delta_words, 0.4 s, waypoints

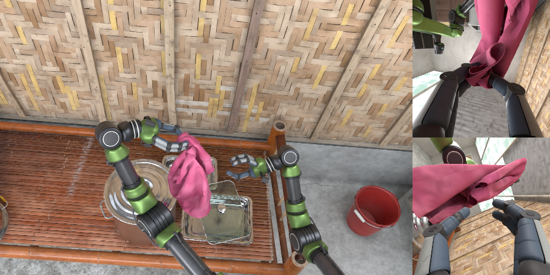R 188 1185 745, -94 -27 -19, 21 -94 26, 40, tips 0 -29 145, 12 28 146, -12 27 147. L -1 949 684, 95 13 -28, 28 0 96, 0, tips 0 8 145, 12 -8 148, -12 -8 149. Camera 1783, 6 80 60, 100 -7 0

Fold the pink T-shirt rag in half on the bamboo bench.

R left 5 down 4 away 6 tipaway 15 ccw 4 open 1t500500500i500500500m500500500 L right 5 near 6 cw 4t500470482i500526486m500528485
